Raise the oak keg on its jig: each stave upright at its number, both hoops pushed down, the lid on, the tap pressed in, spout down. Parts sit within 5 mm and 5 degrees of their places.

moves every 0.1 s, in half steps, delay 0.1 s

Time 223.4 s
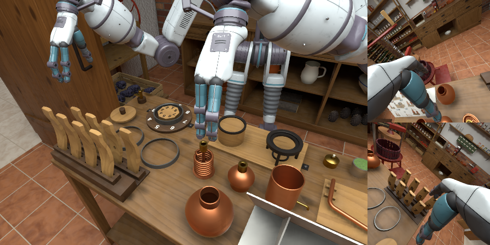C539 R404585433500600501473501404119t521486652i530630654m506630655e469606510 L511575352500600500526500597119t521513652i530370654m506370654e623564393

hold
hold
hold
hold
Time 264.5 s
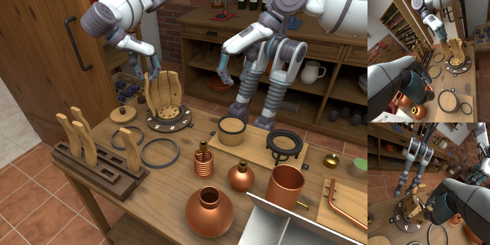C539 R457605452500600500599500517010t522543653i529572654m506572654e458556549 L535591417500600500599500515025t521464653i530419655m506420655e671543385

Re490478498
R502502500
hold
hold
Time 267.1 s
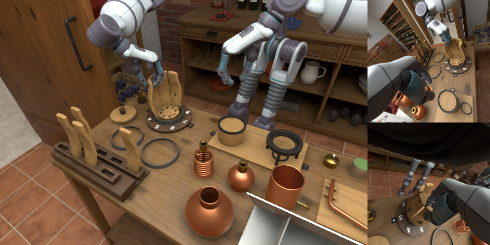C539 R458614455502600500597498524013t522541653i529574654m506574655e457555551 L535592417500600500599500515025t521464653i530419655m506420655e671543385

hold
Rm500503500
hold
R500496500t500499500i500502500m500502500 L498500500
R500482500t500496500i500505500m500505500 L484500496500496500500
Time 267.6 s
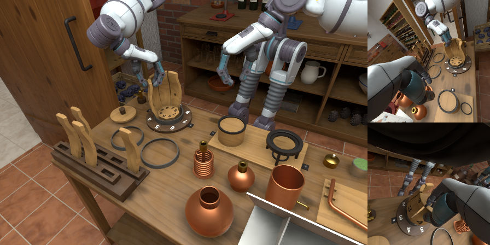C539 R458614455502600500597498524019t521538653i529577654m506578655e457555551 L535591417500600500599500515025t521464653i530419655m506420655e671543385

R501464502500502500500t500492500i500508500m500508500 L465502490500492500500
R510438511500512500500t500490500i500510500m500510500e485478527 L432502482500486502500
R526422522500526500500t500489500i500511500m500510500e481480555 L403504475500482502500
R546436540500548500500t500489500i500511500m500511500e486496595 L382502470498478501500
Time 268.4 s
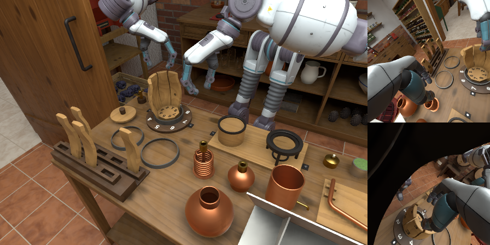C539 R470598466500600500598500480059t521519653i529597654m506598655e454553576 L503593408499600500593501537025t521465653i530419655m506420655e637563386

R504494561499578498500 L369504463495474503500
R472496557499578498500 L369504463495472503500e372516529
R447498557499578498500 L369504465497472505500e373506532
R427498555499578498500 L368504467497474505500e375500534
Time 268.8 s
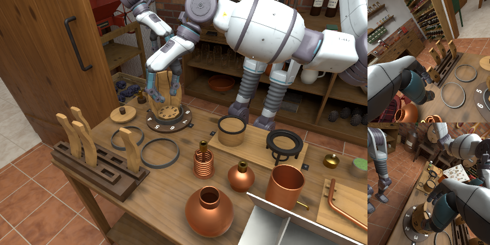C539 R471596478499600500572500431060t521518653i529598654m506598655e458551604 L476593401498600498585503553025t521465653i530419655m506420655e610569391

R419500555500576500500 L370506467495474503500e373496540
R418502552500574500500 L371504463495474503500e374486544
R421498549500572502500 L369502463495472505500e373476550
R439502539500556502500 L371504465495472505500e374468556
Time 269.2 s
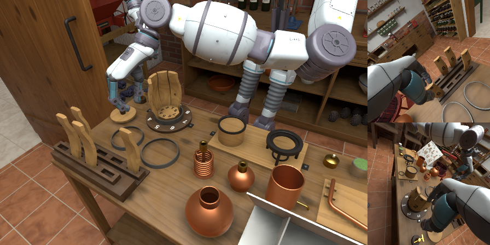C539 R456596489500600501526501404060t521518653i529598654m506598655e462543625 L449594394497600497573504568025t521465653i530419655m506420655e583567399

R461502526500536502500 L372506468495474505500e372460562
R478502513498518500500 L376504467495476505500e378450566
L388506469495478503500
R498500501500502500500 L425514478497484503500
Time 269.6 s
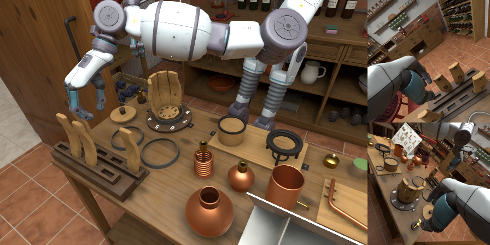C539 R447596495500600500497500400060t521518653i529598654m506598655e465539633 L423595387496600495559507580025t521465653i530419655m506420655e557558412

L462520487497492503500
L488518491497496503500
hold
R500498498
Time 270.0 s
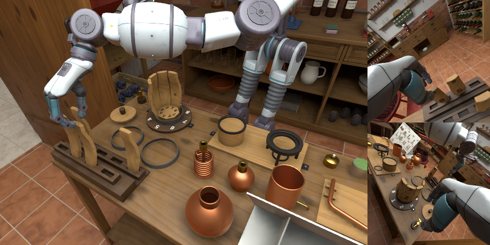C539 R446596496500600500497500400060t521518653i529598654m506598655e465538633 L412598384496600494553507585025t521465653i530419655m506420655e545553420

hold
hold
hold
hold
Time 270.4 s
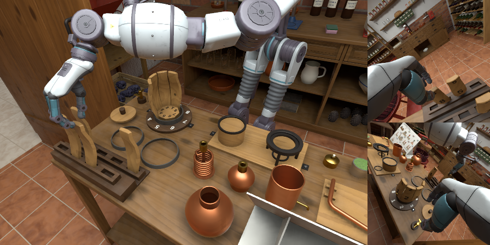C539 R446596495500600500497500400060t521518653i529598654m506598655e465538633 L412598384495600493553508585025t521465653i530419655m506420655e545553420

hold
L500510500t500497500i500502500m500501500
L498520500t501493499i500504499m500502499
L498530500t500498500i500502500m500502500
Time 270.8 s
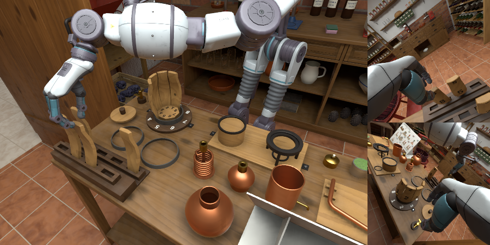C539 R446596495500600500497500400060t521518653i529598654m506598655e465538633 L412598384495600493553509585024t521464654i530420655m506420655e545553420

L496532499i500501500
L498530500m500501500
L500522502498500500500t500499500i500502500m500502500
L500512500t500495500i500505500m500505500
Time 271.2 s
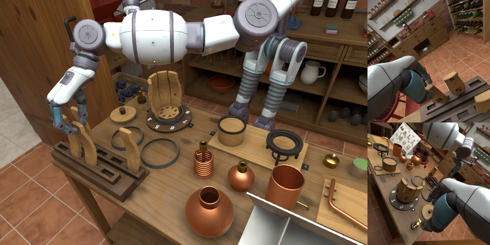C539 R446596495500600500497500400060t521518653i529598654m506598655e465538633 L412605384495600493553508585019t521462653i530422655m506422655e544555422

Lt500494500i500505500m500505500
Lt500495500i500506500m500505500
Lt500498499i500502499m500501499
Lt500492497i500505498m500502498
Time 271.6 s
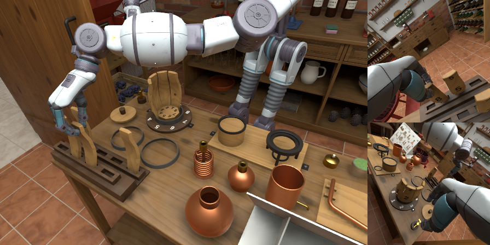C539 R446596495500600500497500400060t521518653i529598654m506598655e465538633 L412606383496600492553509585012t522458654i530426655m506426655e544555423

Lt501486495i500508497m500503498
Lt502482494i500510496m500505498
L500496500t502484495
L500482502
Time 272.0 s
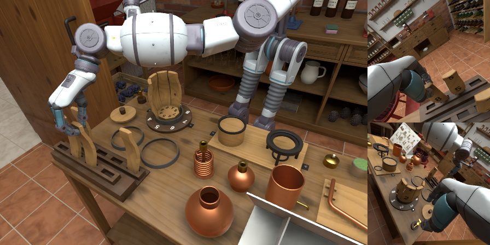C539 R446596495500600500497500400060t521518653i529598654m506598655e465538633 L412606383496600492553509585010t521457653i530427654m506426654e544555423

L505466505500502500500
L522452522500506500500
L543454543502512499500e551522457
L568474568502520499500e574542450
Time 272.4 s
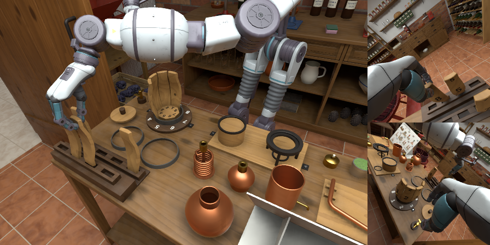C539 R446596495500600500497500400060t521518653i529598654m506598655e465538633 L413600385495600492554509584010t522457653i530427654m506426654e547556420

L585494584502526499500e589554453
L595510592503528497500e593558462
L595510594503528495500e587550469
L594512596503528495500e582542474
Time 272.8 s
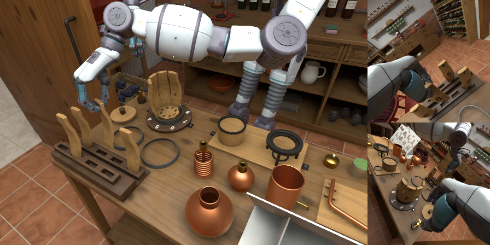C539 R446596495500600500497500400060t521518653i529598654m506598655e465538633 L429597401494600493567509574010t521457653i530427654m506426654e564566411

L594514596505528495500e579538478
L594512596503528495500e577532479
L596514597503530495500e572528482
L594512596503530495500e569524486
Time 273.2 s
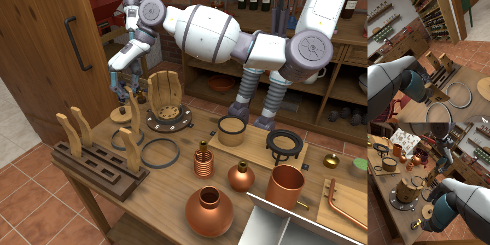C539 R446596495500600500497500400060t521518653i529598654m506598655e465538633 L448600421495600495580507559010t521457653i530427654m506426654e581574406

L595512594505528495500e564522489
L594512596505528495500e562520490
L594514596503528495500e557518493
L589510591503528495500e551514494
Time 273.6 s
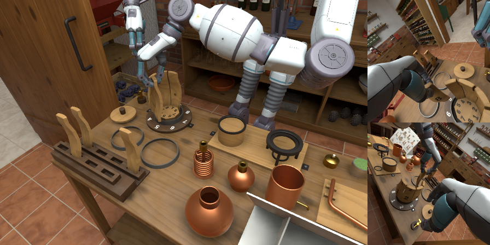C539 R446596495500600500497500400060t521518653i529598654m506598655e465539633 L468602441496600497591505541010t522457653i530427654m506426654e595579403

L581510583503526497500e544512496
L559510561503518497500e531508497
L536506537503512497500
L516502518
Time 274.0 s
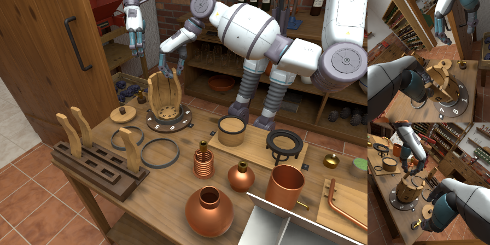C539 R446596495500600500497500400060t521518653i529598654m506598655e465539633 L484604458497600498597503525010t522457653i530427654m506426654e604582402

hold
L501502502
hold
hold
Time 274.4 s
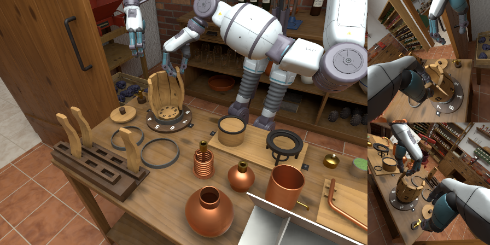C539 R446596495500600500497500400060t521518653i529598654m506598655e465538633 L486605460499600499597502523010t522457653i530427654m506426654e605582402

hold
hold
L496504501500502498500
L491510504501502496500
L493516504
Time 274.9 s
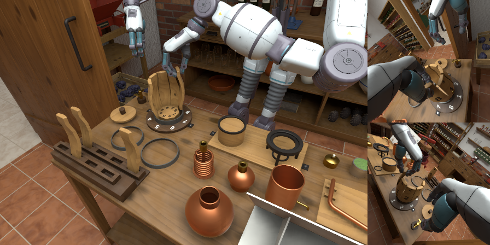C539 R446596495500600500497500400060t521518653i529598654m506598655e465538633 L486605460499600499597501522010t522457653i530427654m506426654e605582402

L495518503499500498500
L500516502
L500512500
hold
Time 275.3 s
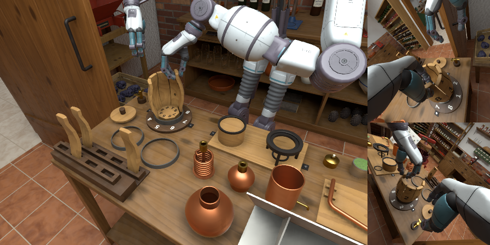C539 R446596495500600500497500400060t521518653i529598654m506598655e465538633 L485608461501600499598499522010t521457653i530427654m506426654e603583404

hold
hold
hold
L502502500
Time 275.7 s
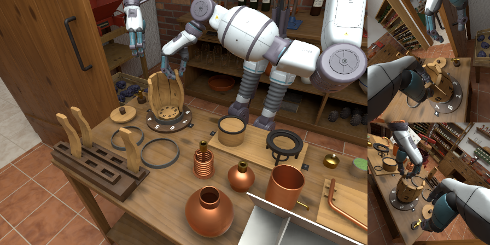C539 R446596495500600500497500400060t521518653i529598654m506598655e465539633 L485608461501600499598500522010t521457653i530427654m506426654e603583404

L502496500
L500490500
L498484500
hold
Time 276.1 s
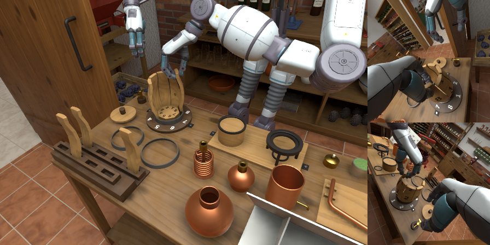C539 R446596495500600500497500400060t521518653i529598654m506598655e465539633 L485607461501600499598499522010t521457653i530427654m506426654e603583404

hold
hold
hold
L500498500
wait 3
L502506500500498502500
L503510503497496503500
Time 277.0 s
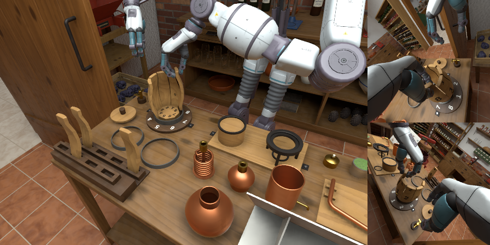C539 R446596495500600500497500400060t521518653i529598654m506598655e465538633 L485606461501600499598499522010t521457653i530427654m506426654e602582403

L503516503i499509497m500506497
L501516502
L500512500
hold
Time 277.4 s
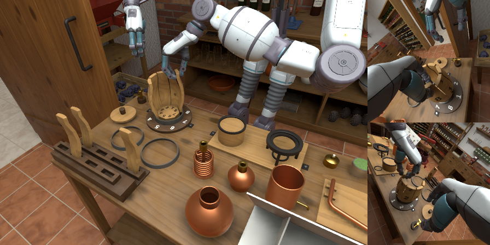C539 R446596495500600500497500400060t521518653i529598654m506598655e465538633 L485609461499600498597501524010t521457653i530427654m506426654e604584404

hold
hold
L502508500500500502500
L504516501499500504500
L508520502499500504500
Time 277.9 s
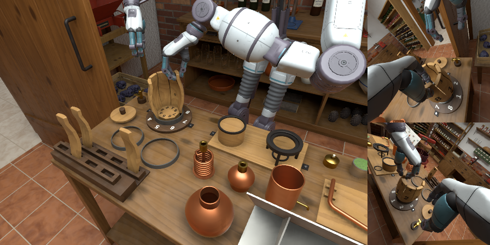C539 R446596495500600500497500400060t521518653i529598654m506598655e465538633 L485610461499600497597502524010t521457653i529427654m505426654e605584405

L506518499t502488497i500507498m501504499
L504512501500500502500t501496499i500502499m500501499
Lt500501500i500499500m499500500
L500500500m500499500
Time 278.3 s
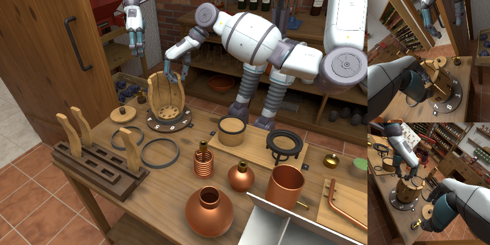C539 R446596495500600500497500400060t521518653i529598654m506598655e465538633 L486613461497600497597504524011t522457653i530427654m506426654e608586405

Li500499500m500499500
Lt500500499
Lt500502500i500498500m500498500
Lt500502500
L500498500t500502500
L500484500t500504500i500496500m500496500
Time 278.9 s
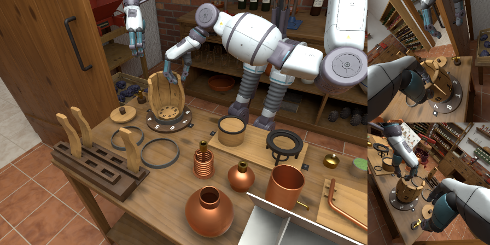C539 R446596495500600500497500400060t521518653i529598654m506598655e465538633 L486613461497600497597504524016t521460653i530424654m505423654e608586405

L496466499t500504500e484486490
L480444491500496500500e463480489
L456436477500490500500e446478495
L423456461500480500500e430484510
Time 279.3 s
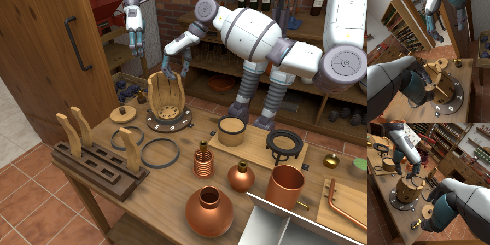C539 R446596495500600500497500400060t521518653i529598654m506598655e465539633 L485607460496600497597504525024t521464653i530420654m505420654e605583404

L395484448500474502500e421488522
L382504441500472502500e417492528
L381504439500472502500e415490531
L381502439497470503500e414486535
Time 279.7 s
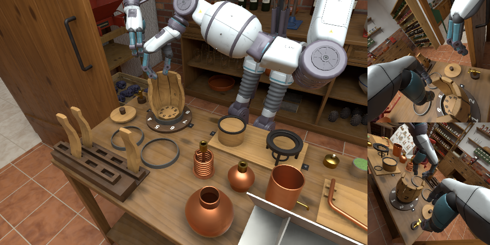C539 R446596495500600500497501400060t521518653i529598654m506598655e465538633 L466601451497600497592504540025t521465653i530420654m505419654e589581407

L380500441497470503500e411480537
L382504441497470503500e410476540
L382506441497470503500e412472543
L381502439497472505500e409464546
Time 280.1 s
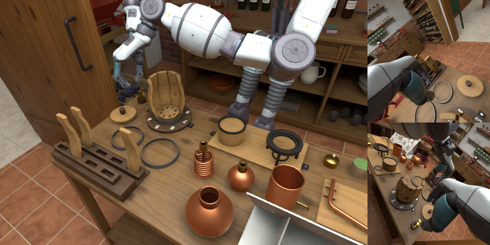C539 R446596495500600501497501400060t521518653i529598654m506598655e465539633 L441602438497600496581505558025t521465653i530420654m505419654e570576415

L379502438497472505500e406454552
L381504439497470505500e402446559
L382502441497470505500e398436566
L393504448497474503500e403424561
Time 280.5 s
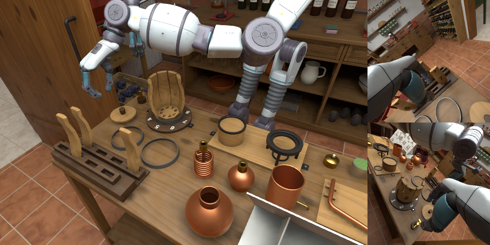C539 R446596495500600501497501400060t521518653i529598654m506598655e465538633 L417602426497600495567506574025t521465653i530420654m505419654e550567426

L406506455497478503500e409406555
L435512464497484505500e433420540
L464518477497490505500e464450522
L490522489e486480505
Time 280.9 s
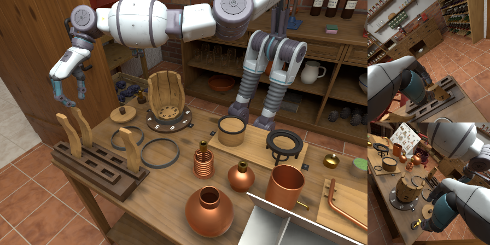C539 R446596495500600500497500400060t521518653i529598654m506598655e465538633 L397603417497600494555507584025t521465653i530420654m505419654e531549438

L497516493e497492495
Le499492494
hold
hold
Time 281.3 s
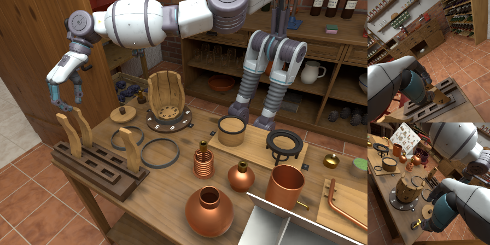C539 R446596495500600500497500400060t521518653i529598654m506598655e465538633 L396606415495600493553509584025t521465653i530420654m505419654e529545438

hold
hold
hold
hold
L500508500t500498500i500501500m500502500
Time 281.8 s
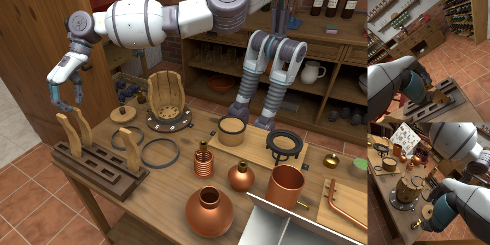C539 R446596495500600500497500400060t521518653i529598654m506598655e465538633 L396606415495600493553509584025t521465653i530420654m505419654e529545438

L500518500i501500500m501500500e498496501
L498528500t501493499i500503500m500502500e495492503
L499530498498500500500t500499500i500502500e493490504
L499530498t500497500e494494507
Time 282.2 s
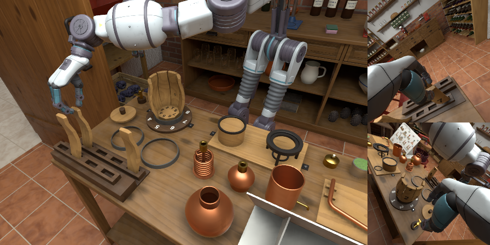C539 R446596495500600500497500400060t521518653i529598654m506598655e465538633 L396609415495600493553509584021t521462653i530421654m506420654e529545439

L500522500t500493498i500504499m500503499e495496505
L498510500t500499500i500502500m500502500
Lt500499501i500503501m500504501
Lt500505502i500498501m500504501
